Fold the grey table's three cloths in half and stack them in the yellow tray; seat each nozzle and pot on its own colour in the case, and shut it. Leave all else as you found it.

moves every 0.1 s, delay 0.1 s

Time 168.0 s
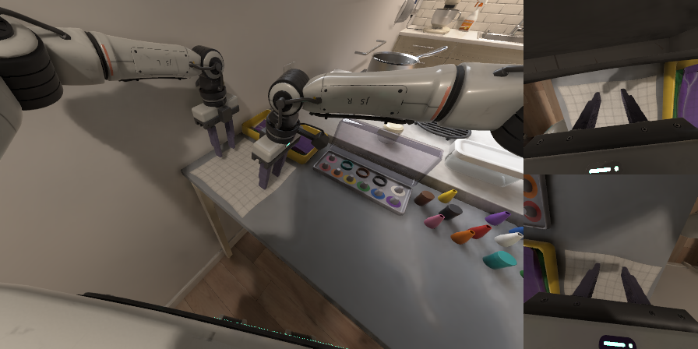C548 R503602332489599509435500424051e574522288 L466602365501600500564499576048e421517307 E510548

R500508499 L500508499
R500505500 L499505500
hold
hold
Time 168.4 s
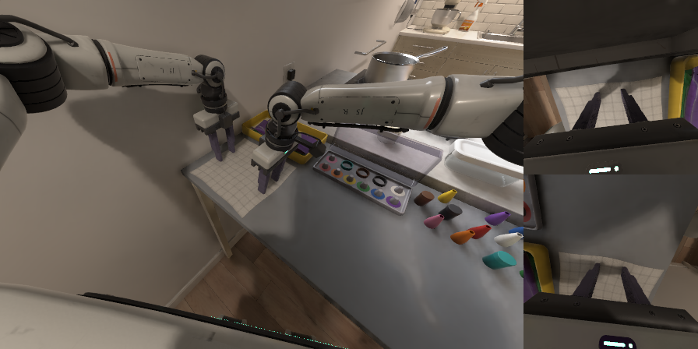C548 R503605331489599509435500424051e574524288 L466605365500600500565500576048e421518308 E510548

hold
R500502500 L501502500
R500505501 L501504500
R499506501 L500506500
R499505501500500500497 L500505500
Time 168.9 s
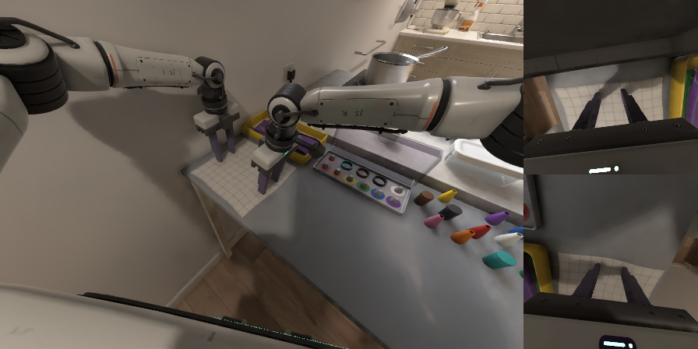C548 R503606332489599509435500424051e574524288 L466606365500600500565500576048e421519308 E510548

R500506501500500500496 L500505501
R500505501500500500509
hold
R500504501
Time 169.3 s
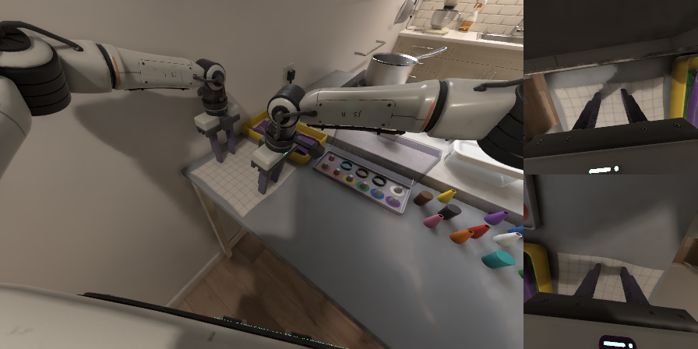C548 R503606332489599509435500424048e574525289 L466607365500600500565500576048e422519308 E510548

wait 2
R500505501500500500497 L500504501500500500497
hold
R500505501500500500497
R500504501500500500497
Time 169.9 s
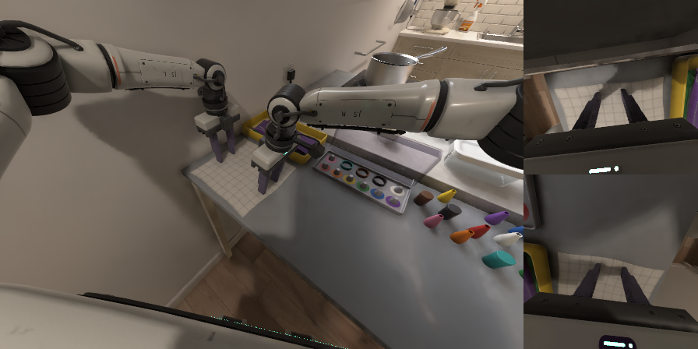C548 R503606332489599509435500424048e574524289 L466606365500600500565500576048e422519308 E510548

R500504501500500500497
hold
R500505501500500500497 L499503500500500500496
hold
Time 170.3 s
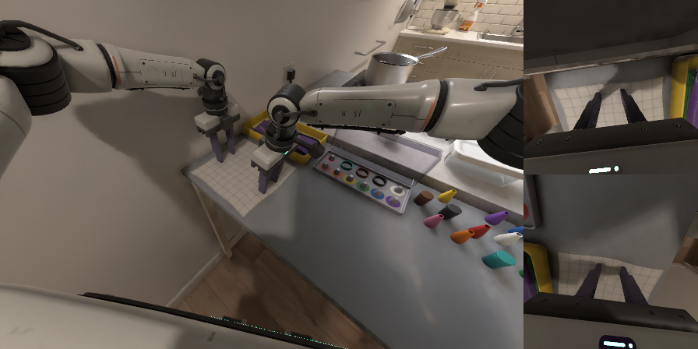C548 R503606332489599509436500424042e574524289 L466606365500600500565500576042e422519308 E510548

L500504501
hold
R500504500500500500496 L500504501499500500496
hold
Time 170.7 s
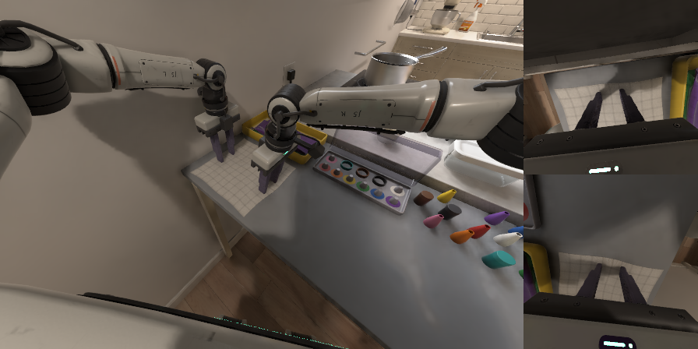C548 R503606332489599509436500424039e574524289 L466606365500600500565500576039e422519308 E510548

R500505501500500500497 L499505500
hold
L499504500
hold
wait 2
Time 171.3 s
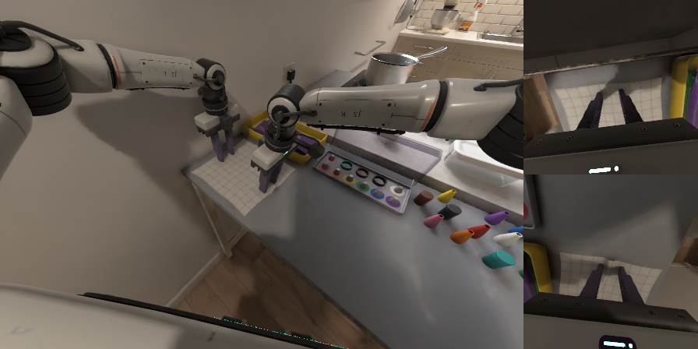C548 R503606332489599509436500424037e574525289 L466606365500600500565500576038e422519308 E510548

hold
L499505500
hold
hold
hold
hold
L499504500
hold
hold
L499505500
hold
hold
hold
hold
L499504500
hold
L499505500
hold
hold
hold
L499504500
hold
L499505500
hold
hold
hold
hold
L499504500
hold
hold
L499505500
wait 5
L499504500
hold
hold
L499505500
hold
hold
R501505501500500500497 L499505500500500500496
hold
hold
L500504501
hold
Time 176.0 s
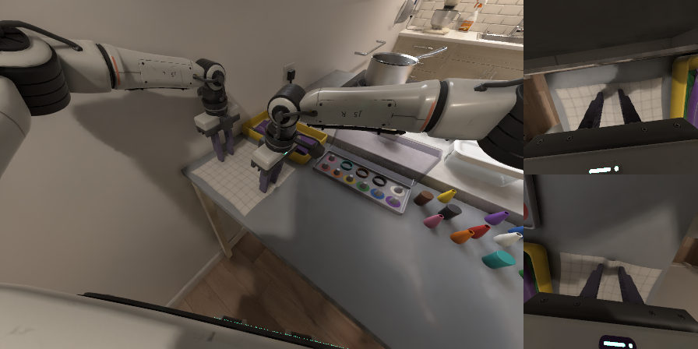C548 R503606332489599509436500424034e574525289 L466606365500600500564500576035e422519308 E510548

L500505501499500500497
L500505501500500500496
R500501501 L500501501500500500500
hold
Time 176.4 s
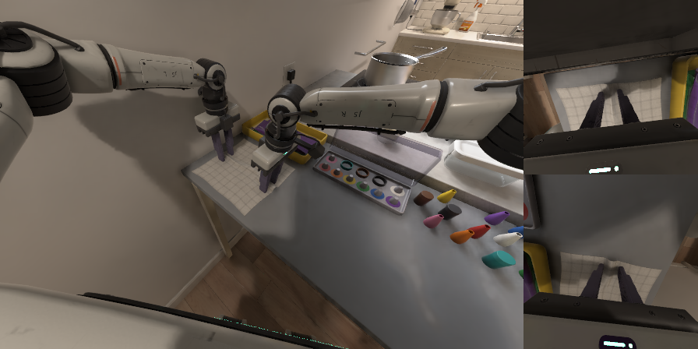C548 R503606332489599509436500424034e574524289 L466606365500600500564500576031e422519308 E510548

L500501501500500500503
L500501501500500500500
hold
L500501500
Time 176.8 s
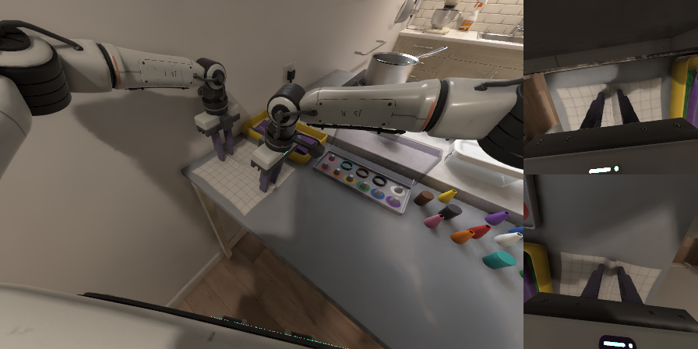C548 R503606332489599509436500424034e574524288 L466606365500600500564500576034e422519308 E510548

hold
R500502501 L500502500
R500504501 L500504500
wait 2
R499505501
R499505501500500500494 L500504500499500500494
hold
R500504501 L500504500500500500494
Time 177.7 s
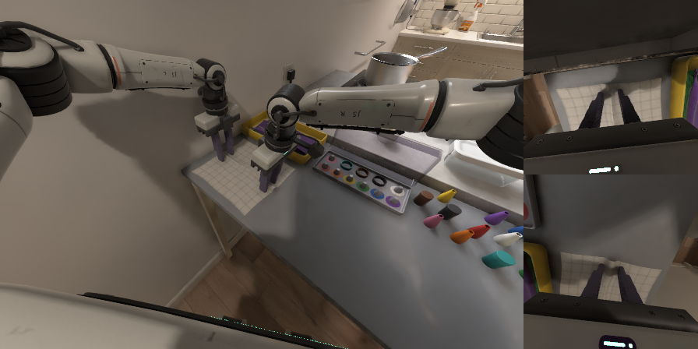C548 R503606332489599509435500424031e573525289 L466606365500600500564500577034e422520309 E510548

hold
R500504501500500500497 L499504500499500500497
hold
R500505501500500500495 L500504500500500500495
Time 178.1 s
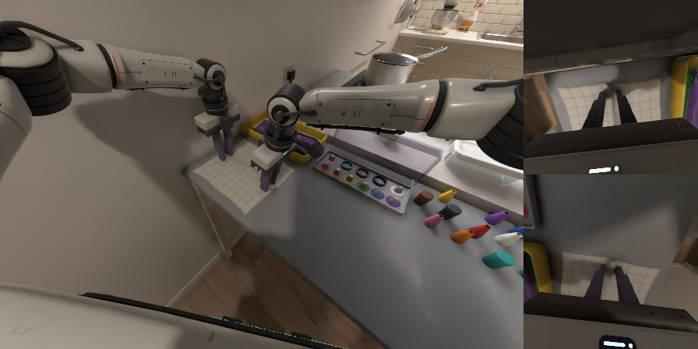C548 R503606332489599509435500424026e573525289 L466606365500600500564500577026e422519308 E510548

hold
R500505500500500500493 L500504500499500500493
hold
R500504500500500500494 L500504500500500500494
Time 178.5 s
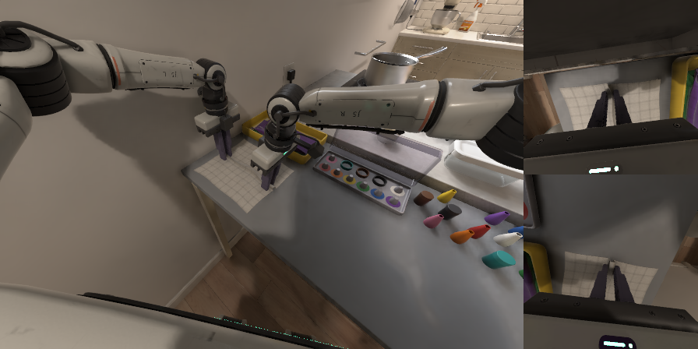C548 R503606332489599509435500424015e573525289 L466606365500600500564500577015e422520308 E510548

hold
R501505501 L499504500499500500497
hold
R501505501500500500497 L499504500499500500506
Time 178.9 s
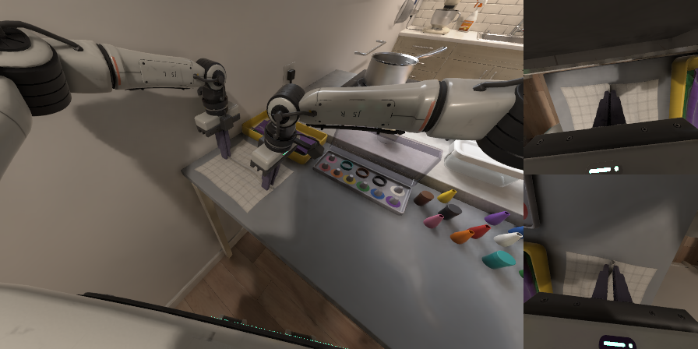C548 R502606332489599509435500424010e573525289 L466606365500600500564500577003e422520308 E510548

hold
hold
hold
R501505501500500500495 L499504500500500500495
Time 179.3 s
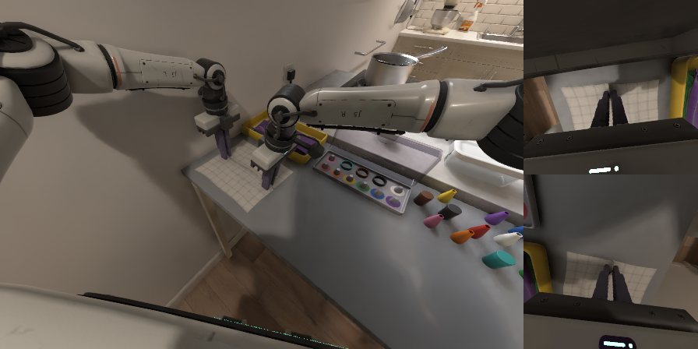C548 R503606332489599509435500424009e574525289 L466606365500600500564500577007e422520308 E510548

hold
L499505500
hold
hold
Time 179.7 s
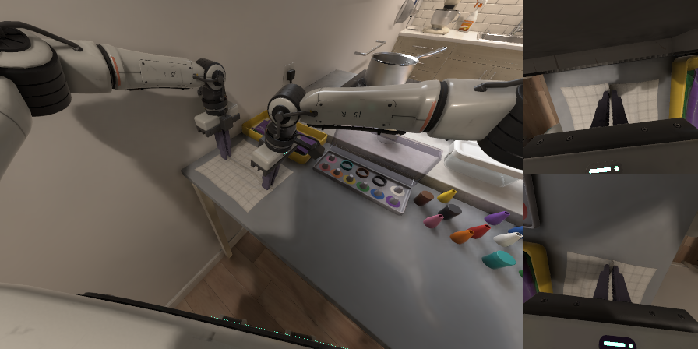C548 R503606332488599509435500424008e574525289 L466606365500600500564500577002e421519308 E510548

L500504500
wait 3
R501504501
hold
hold
R501503500 L499503500
R501502500 L499502500
R501499501499500499500 L500499500
R501495500 L500495500
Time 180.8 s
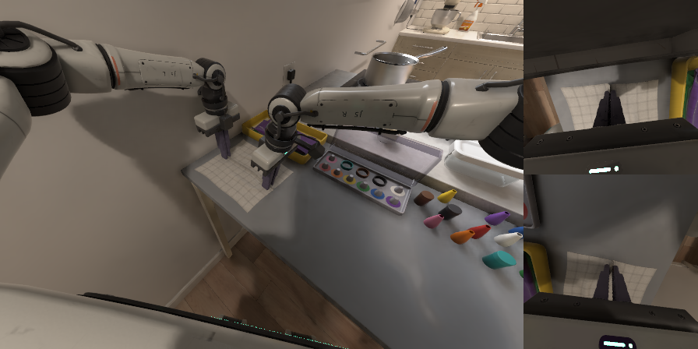C548 R503606332489599509435500424007e574524288 L466606365500600500564500577002e421519308 E510548

R500490500 L500489500
R500486500 L500485500
R500483500 L500482500
R500481500 L500480501
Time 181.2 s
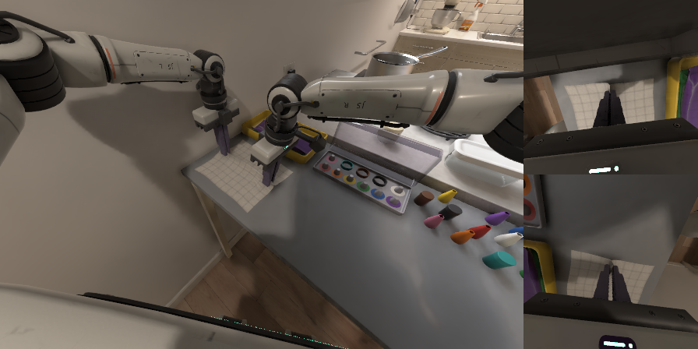C548 R503600332489599509435500424007e574522288 L466600365500600500564500577002e421517307 E510548

R500478501 L500478501499500501500
R501476501500500499500 L500476500
R501475501 L501474501
R500474501 L500474501
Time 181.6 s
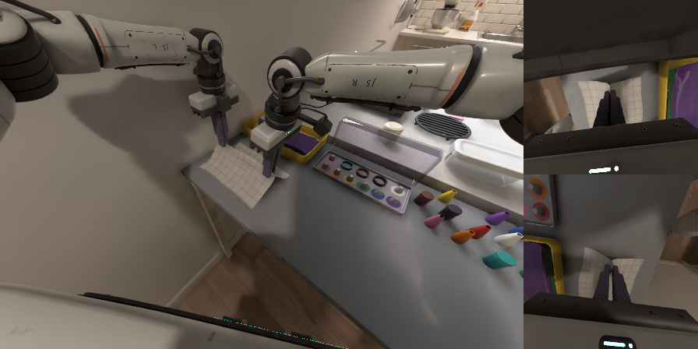C548 R503590332490599509435500424007e573517287 L466590365499600499564501577002e422513306 E510548

R500473501 L500474501
R501473502 L501473501
R503474503 L503474503501500499500
R504474505501500499500 L504475505
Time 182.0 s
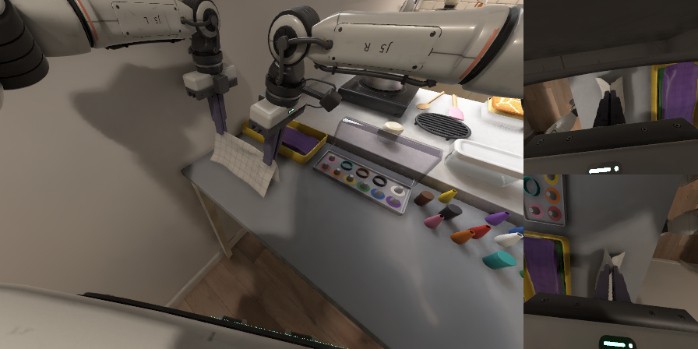C548 R504578333490599509435500424007e573512285 L467578366500600500564500577002e423509305 E510548

R505475506502500499500 L504475506502500499500
R505476508502500499500 L506475507e510490496
R507478509502500499500 L506478508503500499500e511490498
R507481509503500499500 L507481508503501499500
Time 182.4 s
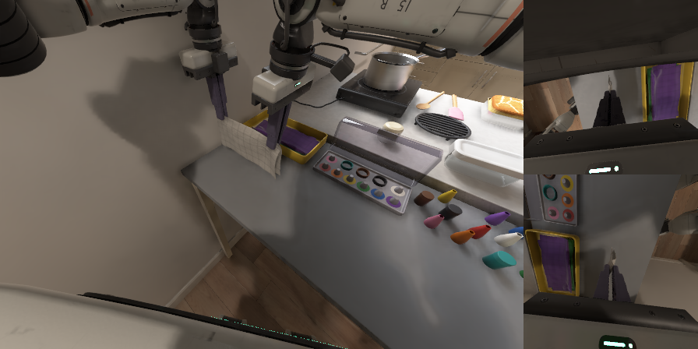C548 R506567336491599512435503424007e572507284 L469568369501600503564497576002e428505304 E510548

R506484507503501499500 L506484507503500499500
R504487506 L505487506
R503491505501500499500 L503492505501500499500
R502495503 L502496503
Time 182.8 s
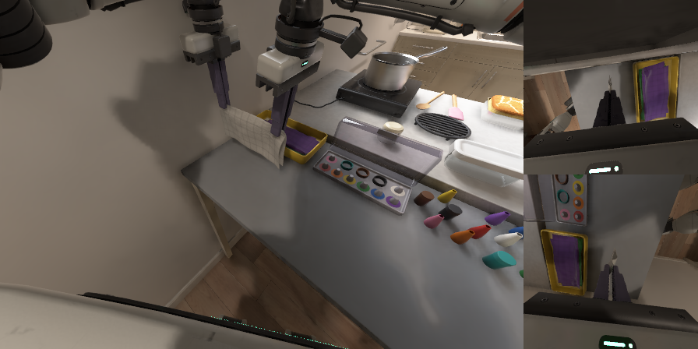C548 R508562339493599515435506424007e571505283 L471562372503600506564494576002e431504304 E510548

hold
L500499500
hold
hold
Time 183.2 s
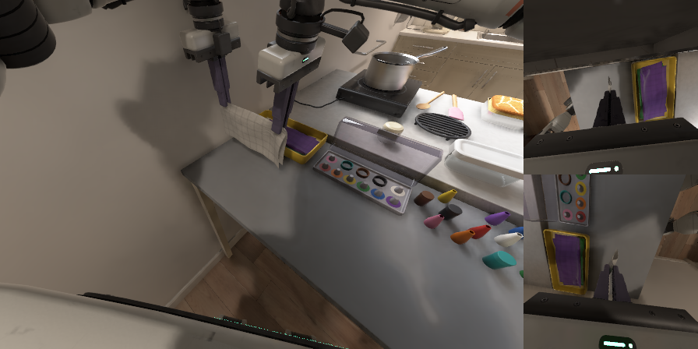C548 R508561339493599515435507424007e571505283 L471561372503600506565494576002e431504304 E510548

hold
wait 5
R502500502501500500500 L501500502501500500500
R503500504502500499500 L503500504502500499500
R506499507503501497500 L506499507504500497500
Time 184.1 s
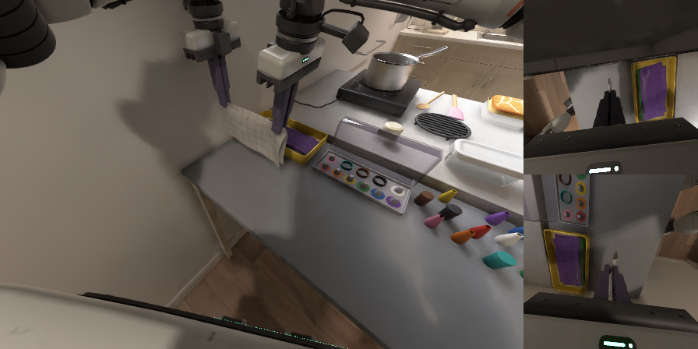C548 R509561340493599516435508424007e572504283 L472561372503600506565493576002e432504304 E510548

R509498510505501496500 L509499510505500496500
R512498514507501496500 L512498513507500495500
R516499518508502495500 L515498517508500494500
R517498520509502493500 L516497520509501493500
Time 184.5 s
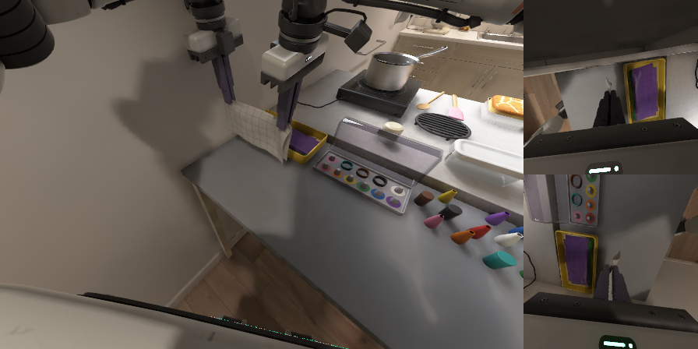C548 R513560345499597524435518426007e572503282 L476561377509598515564483575002e430504304 E510548

R518498522510502493500 L517498521510501492500
R519498522510502493500 L518498522511500492500
R520498522510502492500 L519498522511500492500
R519498523510502492500 L519498522511500492500
